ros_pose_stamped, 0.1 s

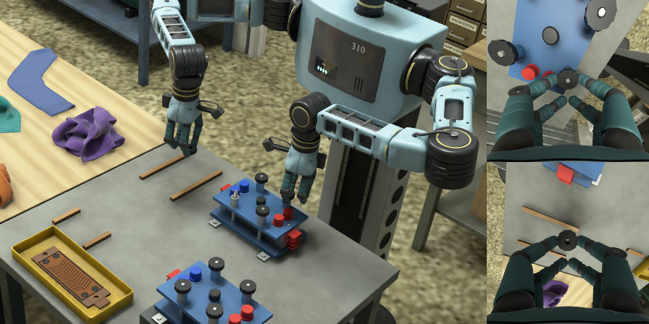R 437 -186 146, -1 0 -100, 92 38 -1, 23, tips 18 -20 131, 19 19 131, -19 8 127, -19 -8 127. L 339 79 109, 0 -1 -100, -92 -40 0, 23, tips 19 20 131, 19 -20 131, -19 -8 127, -19 9 127. Base. Camera 1441 819 1125, -63 -52 -58, -68 73 9
right_pose: {position: {x: 0.4366, y: -0.1863, z: 0.1459}, orientation: {x: -0.555, y: -0.832, z: 0.003, w: 0.002}}
right_gripper: {position: 0.0228}
right_thumb: {thumb_x: 0.0183, thumb_y: -0.0199, thumb_z: 0.1310}
right_index: {index_x: 0.0186, index_y: 0.0190, index_z: 0.1310}
right_middle: {middle_x: -0.0186, middle_y: 0.0079, middle_z: 0.1272}
right_ring: {ring_x: -0.0186, ring_y: -0.0081, ring_z: 0.1275}
left_pose: {position: {x: 0.3386, y: 0.0786, z: 0.1088}, orientation: {x: 0.836, y: -0.549, z: 0.000, w: 0.003}}
left_gripper: {position: 0.0233}
left_thumb: {thumb_x: 0.0188, thumb_y: 0.0196, thumb_z: 0.1310}
left_index: {index_x: 0.0186, index_y: -0.0198, index_z: 0.1311}
left_middle: {middle_x: -0.0186, middle_y: -0.0085, middle_z: 0.1273}
left_ring: {ring_x: -0.0186, ring_y: 0.0089, ring_z: 0.1274}
base: {forward: 0.0000, left: 0.0000, turn_left: 0.000}

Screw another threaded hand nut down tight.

right_pose: {position: {x: 0.4365, y: -0.1864, z: 0.1459}, orientation: {x: -0.555, y: -0.832, z: 0.004, w: 0.002}}
right_gripper: {position: 0.0075}
right_thumb: {thumb_x: 0.0183, thumb_y: -0.0099, thumb_z: 0.1280}
right_index: {index_x: 0.0216, index_y: 0.0040, index_z: 0.1250}
right_middle: {middle_x: -0.0186, middle_y: 0.0069, middle_z: 0.1262}
right_ring: {ring_x: -0.0186, ring_y: -0.0061, ring_z: 0.1265}
left_pose: {position: {x: 0.3499, y: 0.0797, z: 0.1084}, orientation: {x: 0.619, y: -0.786, z: -0.001, w: 0.003}}
left_gripper: {position: 0.0085}
left_thumb: {thumb_x: 0.0187, thumb_y: 0.0117, thumb_z: 0.1288}
left_index: {index_x: 0.0186, index_y: -0.0099, index_z: 0.1281}
left_middle: {middle_x: -0.0186, middle_y: -0.0095, middle_z: 0.1283}
left_ring: {ring_x: -0.0186, ring_y: 0.0100, ring_z: 0.1284}
base: {forward: 0.0002, left: 0.0000, turn_left: 0.000}
